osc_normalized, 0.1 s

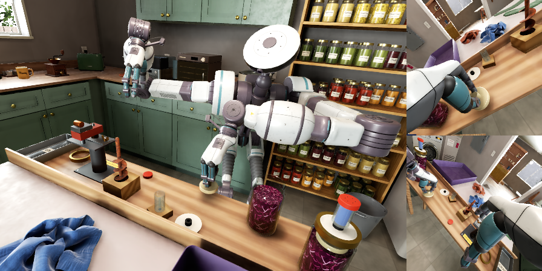R 371 -548 324, 0 0 -100, 100 0 0, 119, tips 21 -14 152, 30 130 154, 6 130 155. L 607 -219 75, 1 -1 -100, -93 36 -1, 5, tips 22 -39 153, 24 -74 155, 9 -55 79. Camera 1233 -228 532, -91 -4 -41, -7 100 7

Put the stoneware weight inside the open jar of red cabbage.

[0.000, 0.000, 0.000, 0.000, 0.000, 0.000, -1.00, 0.000, 0.000, 0.000, 0.000, 0.000, 0.000, 0.000, 0.000, 0.000, 0.022, 0.038, 0.148, 0.001, 0.001, -0.028, 1.00, 0.000, -0.019, -0.006, -0.001, 0.019, -0.006, 0.000, 0.000, 0.000]
